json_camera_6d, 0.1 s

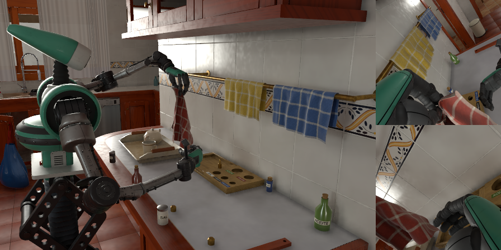R -6 106 1382, -44 -20 87, 90 -11 43, 38, tips 15 20 124, 21 74 125, 4 74 126, -12 75 122, -28 76 110. L -38 -150 1463, 19 98 4, -69 10 72, 0, tips 12 -53 119, 23 -57 126, 3 -58 126, -13 -50 122, -28 -52 109. Base. Camera 591, -1 -97 -23
{"right": {"position": [-0.006, 0.106, 1.382], "rotation": [-0.010, -0.974, -0.227, 0.897, -0.109, 0.429], "gripper": 0.038, "thumb": [0.015, 0.020, 0.124], "index": [0.021, 0.074, 0.125], "middle": [0.004, 0.074, 0.126], "ring": [-0.012, 0.075, 0.122], "little": [-0.028, 0.076, 0.110]}, "left": {"position": [-0.038, -0.150, 1.463], "rotation": [-0.700, 0.165, -0.695, -0.688, 0.105, 0.718], "gripper": 0.000, "thumb": [0.012, -0.053, 0.119], "index": [0.023, -0.057, 0.126], "middle": [0.003, -0.058, 0.126], "ring": [-0.013, -0.050, 0.122], "little": [-0.028, -0.052, 0.109]}, "base": [0.000, 0.000, 0.000]}

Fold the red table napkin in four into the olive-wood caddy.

{"right": {"position": [-0.014, 0.104, 1.384], "rotation": [-0.010, -0.974, -0.227, 0.919, -0.098, 0.382], "gripper": 0.037, "thumb": [0.015, 0.021, 0.125], "index": [0.021, 0.073, 0.125], "middle": [0.004, 0.073, 0.126], "ring": [-0.012, 0.074, 0.122], "little": [-0.027, 0.075, 0.110]}, "left": {"position": [-0.038, -0.150, 1.463], "rotation": [-0.700, 0.165, -0.694, -0.688, 0.105, 0.718], "gripper": 0.000, "thumb": [0.019, -0.076, 0.105], "index": [0.019, -0.033, 0.115], "middle": [0.005, -0.045, 0.120], "ring": [-0.013, -0.050, 0.122], "little": [-0.028, -0.052, 0.109]}, "base": [0.000, 0.000, 0.000]}
